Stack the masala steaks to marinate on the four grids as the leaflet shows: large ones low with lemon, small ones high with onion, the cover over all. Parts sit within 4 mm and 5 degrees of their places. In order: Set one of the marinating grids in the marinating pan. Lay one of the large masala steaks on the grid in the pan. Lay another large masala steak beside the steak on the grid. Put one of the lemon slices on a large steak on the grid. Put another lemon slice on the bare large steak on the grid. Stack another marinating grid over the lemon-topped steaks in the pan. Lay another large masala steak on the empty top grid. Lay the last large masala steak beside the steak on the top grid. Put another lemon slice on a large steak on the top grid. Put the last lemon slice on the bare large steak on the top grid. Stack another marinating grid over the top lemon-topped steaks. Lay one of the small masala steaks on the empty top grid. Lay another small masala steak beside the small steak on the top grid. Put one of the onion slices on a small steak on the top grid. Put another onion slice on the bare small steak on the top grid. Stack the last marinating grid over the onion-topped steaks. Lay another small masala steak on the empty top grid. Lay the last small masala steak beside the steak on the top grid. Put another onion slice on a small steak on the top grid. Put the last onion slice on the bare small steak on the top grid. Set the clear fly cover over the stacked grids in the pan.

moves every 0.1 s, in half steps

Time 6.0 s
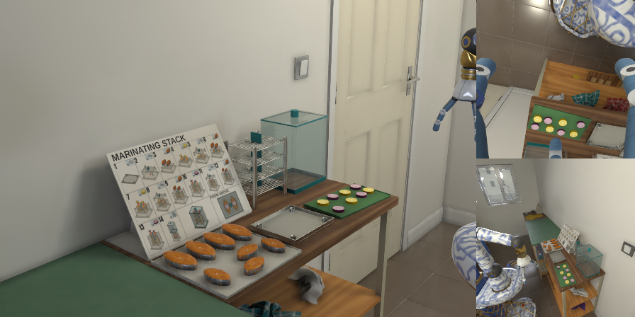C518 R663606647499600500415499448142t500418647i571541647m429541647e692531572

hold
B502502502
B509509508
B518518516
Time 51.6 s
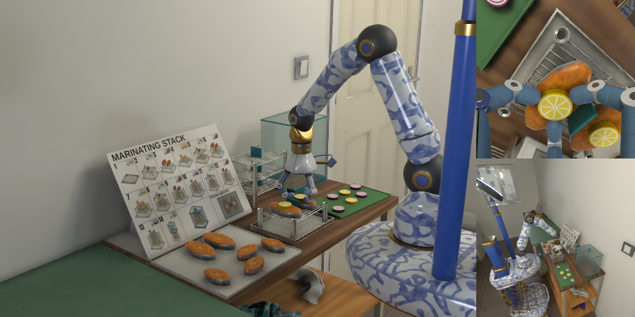C518 R545657645500600500445501417038t500473632i523512632m476512632e584539599

Rt500496500i504503500m497503500
hold
Ri502502500
hold
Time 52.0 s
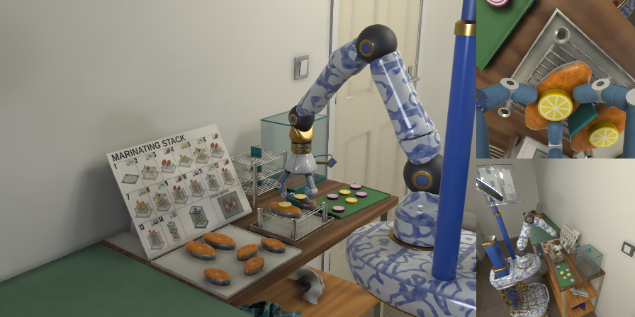C518 R545657645500600500445501417045t500469632i527515632m474515632e584539599

R500490500t500500501
R500470500t500500501
R500454500
R500448500
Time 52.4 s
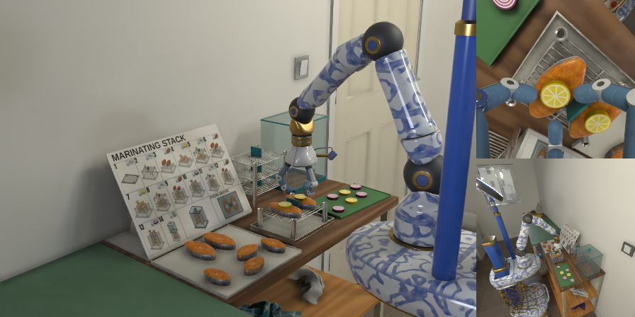C518 R545650645500600501445501417046t500469633i527515632m473515632e587538597

R500458500
R500478500
hold
hold
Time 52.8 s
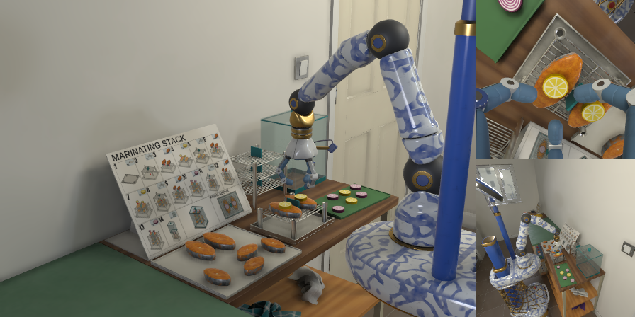C518 R545646645500600500445500417046t500469633i527515632m473515632e590536595

hold
hold
hold
R500502500
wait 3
Rt500498502i502502502m498502502
Rt500488509i511507510m489507510
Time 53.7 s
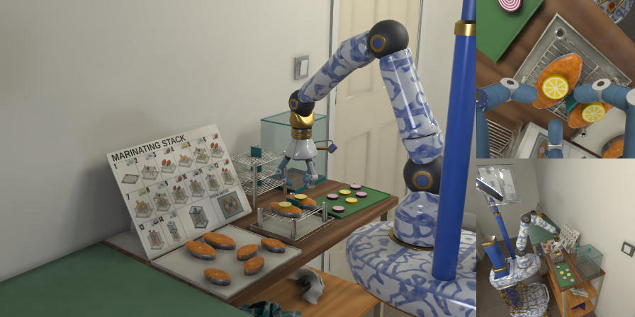C518 R545646645500600500445500417046t500469633i527515632m473515632e589537595

Rt500469515i527516515m473516515
Rt500457512i536521513m464521513
Rt500465505i533519505m467519505
Rt500478499i521512499m479512499
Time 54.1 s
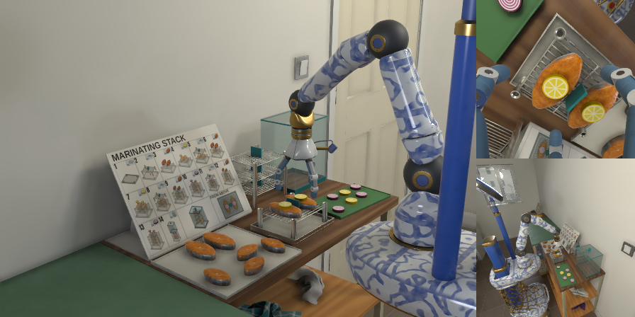C518 R545646645500600500445500417127t500428649i562536649m438536648e589537595

Rt500490498
hold
Rt500497500
Rt500499500
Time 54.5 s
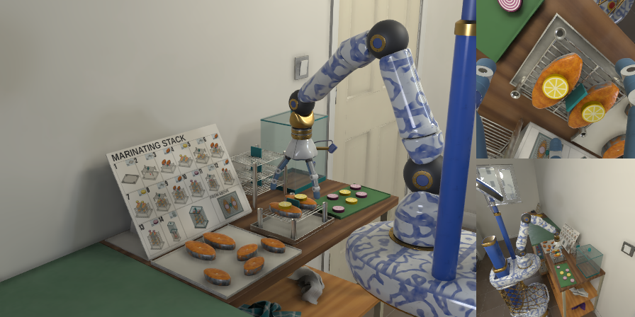C518 R545646645500600500445500417142t500418647i571541647m430541646e589537595

R499498502t500505500i498499500m503498500
R489482515t500513500i493496500m507496500
R479462532501504503500i490494500m511494500
R467446549501506503500t500510500i490494500m510494500
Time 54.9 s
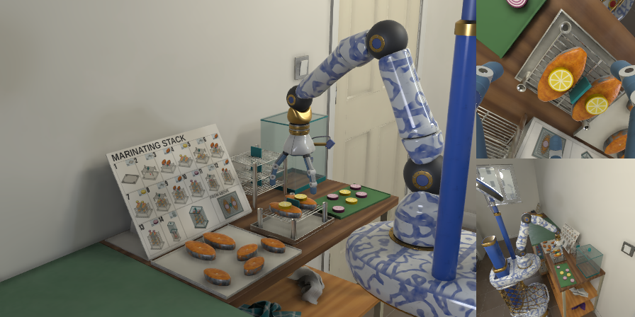C518 R543642648500600501444500417130t500428647i564537647m436537647e589537596

R460440559501506503500t500506500i491494500m510494500
R454442567503506503500t500505500i490494500m510494500
R451448572503506503500t500505500i490494500m510494500
R450456576503506503500t500505500i490495500m510494500
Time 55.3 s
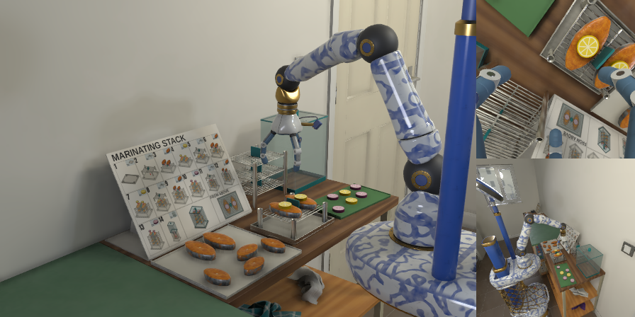C518 R534630662498600502440500420107t500436647i553530647m448530647e584540601

R446466579503506503500t500507500i490495500m511494500
R446476581503506503500t500508500i490495500m511494500
R442484583503506503500t500508500i490494500m510494500e446558556
R445490582503506503500t500508500i490494500m510494500e447566559
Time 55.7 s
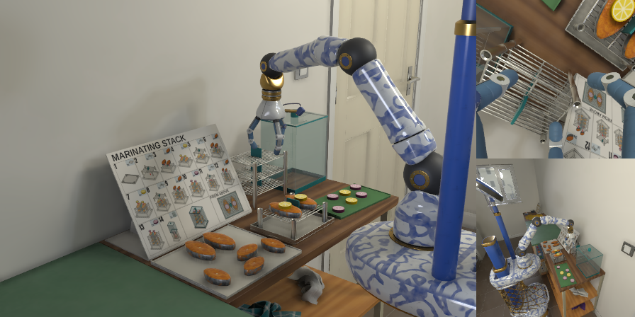C518 R523624679497600503437500422084t500444647i541524647m460523647e573550613

R446494579502506505500t500509500i490494500m510494500
R457504564t500509500i489494500m510494500
R471514544503504503500t500511500i489494500m510494500
R486510522t500512500i489494500m510494500
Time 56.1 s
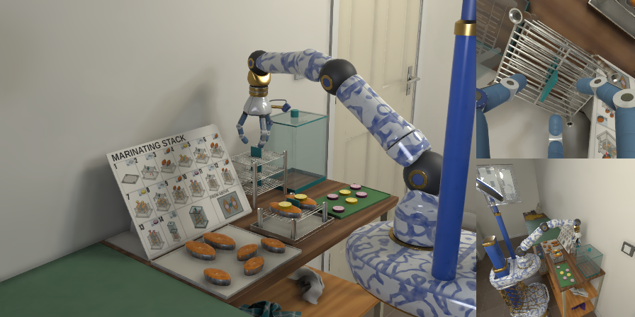C518 R514624692495600504435500424058t500455647i529517647m472516647e566564624

R496504509t500512500i489493500m510494500
R499500502t500513500i495497500m505497500
Rt500513500i495497500m504498500
Rt500508499i498499499
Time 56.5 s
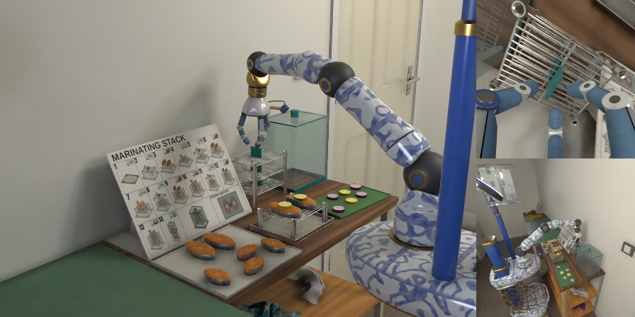C518 R513625693495600505434500425036t500469647i521512647m480512647e565565625

Rt500503498i492495497m507496497
Rt500503500i499499500m501499500
R500508500t500502499i498499499m502499499
R500526500t500505499i497498499m504498499
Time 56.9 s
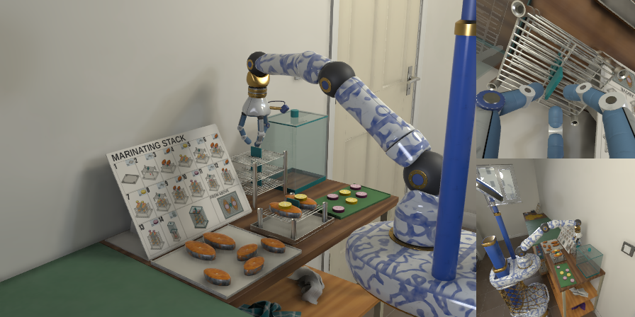C518 R513625693494600505434500425026t500476646i517510646m483510646e565565625

R500538500t500501501i501501501m499501501
R500538500t500500501i500500501m500500501
R501530498t500503500i497498499m503498499
Rt500502500i502501500m498501500
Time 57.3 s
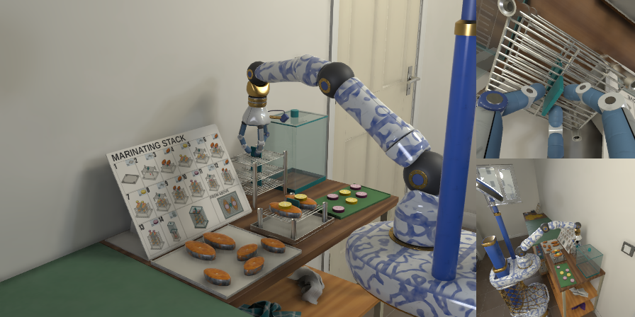C518 R513633693495600505434500425023t500478647i516509646m484509646e565565625

Rt500501500
Rm496502501
Ri502501501
Rt500505500i497498500m503498500
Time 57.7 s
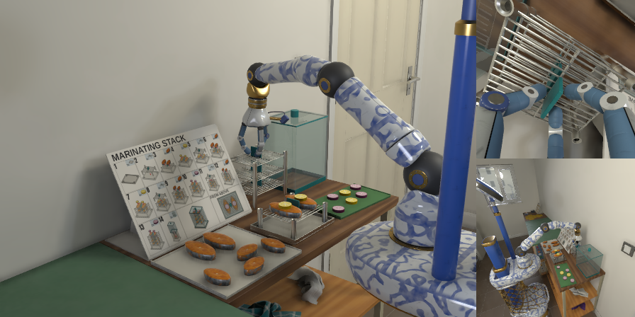C518 R513633693494600505434500425025t500479646i518510646m482510646e565565625

Rt500505500
Rt500505500i496498500m504498500
Rt500505500i496498500m504498500
Rt500505500i496498500m504498500
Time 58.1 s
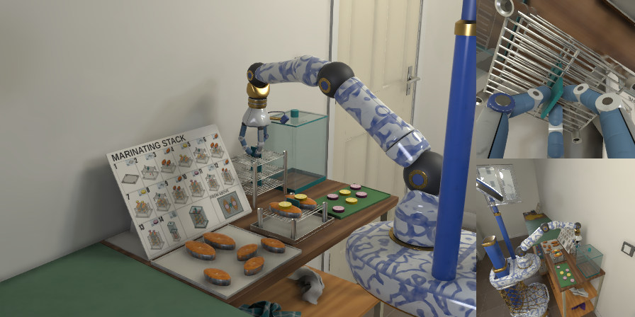C518 R513633693494600505434500425015t500485647i514508646m487508646e565565625

Rt500505500i496498500m504498500
R500500500t500499500i496498500m504498500
Ri496498500m504498500
Ri496497500m504497500
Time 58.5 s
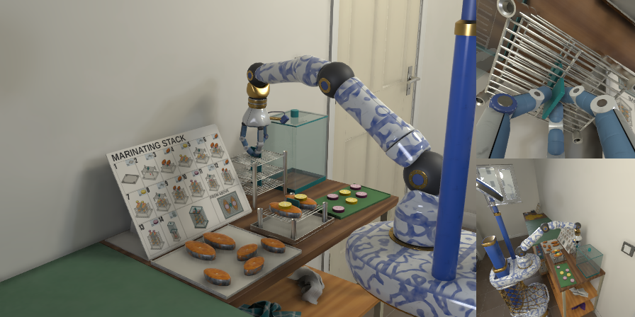C518 R513633693494600505434500425009t500486647i510506647m490506647e565565625

Ri496497500m504497500
Ri495497500m504497500
Rt500501500i497498500
Rt500509496i491494494m509495494
Rt500517492i482489486m518489486
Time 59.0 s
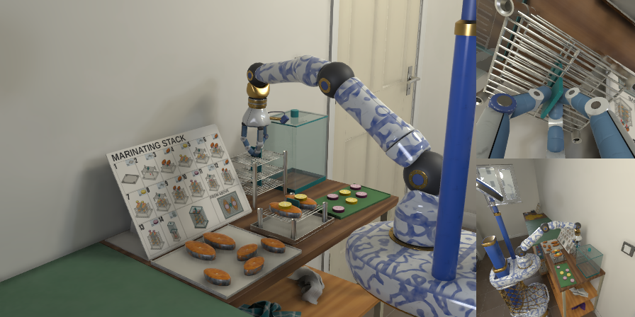C518 R513633693494600505434500425003t500486647i506503647m494503647e565565625

Rt500522487i475485478m525485478
Rm524486480
R500492500t500521488m524486480
R500478500i476486480
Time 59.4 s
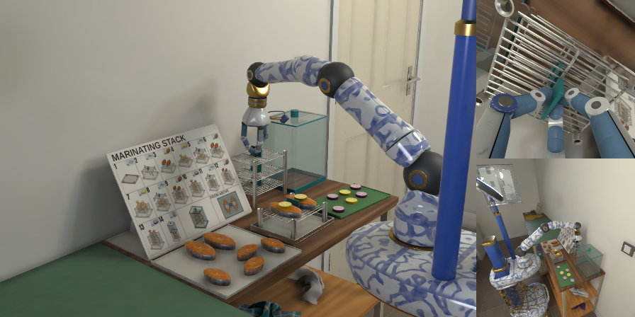C518 R513632693494600505434500425000t500488646i505503646m495503646e565565625

R505458498
R515438491
R531430479
R552438462
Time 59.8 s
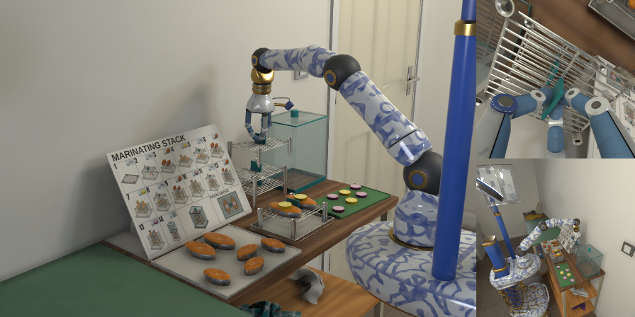C518 R518620690494600505434500425000t500488646i505503646m495503646e568560622

R563456445
R560480426
R548504414499498497500
R538522407
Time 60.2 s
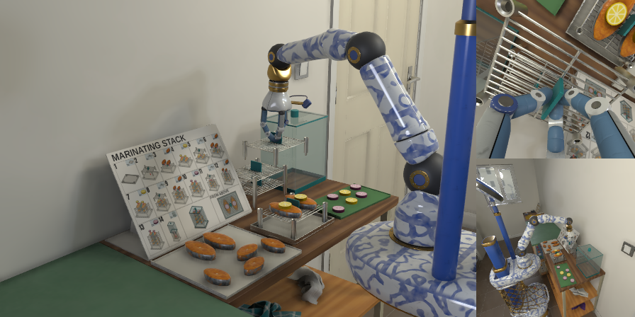C518 R529618674494600505435500424000t500488646i505503646m495503646e580545608

R529532408
R525536406
R524538405
R522538409
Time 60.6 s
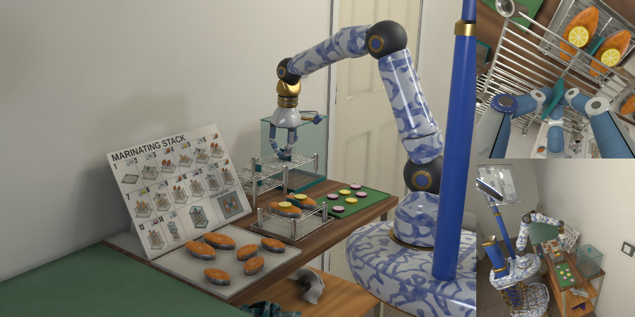C518 R534626654494600505435500424000t500488646i505503646m495503646e589537597

R520540408
R520538412
R516536431500500500500
R511536457
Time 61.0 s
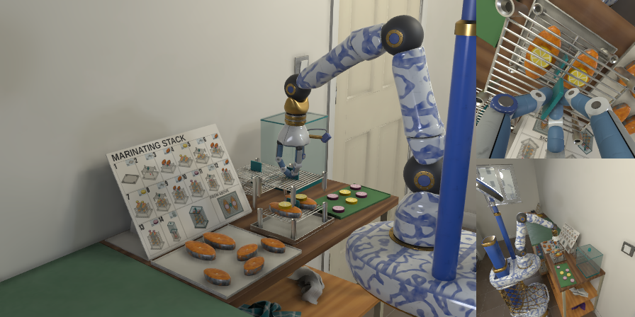C518 R538635638494600505435500424000t500488646i505503646m495503646e596534590

R505530480
R503516493
R501502498
hold
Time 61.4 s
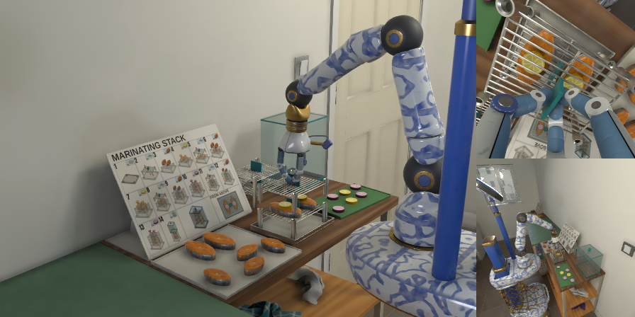C518 R538638636494600505435500424000t500488646i505503646m495503646e596534589

hold
R499510502499500497500
R499520502500502496500
R499522502
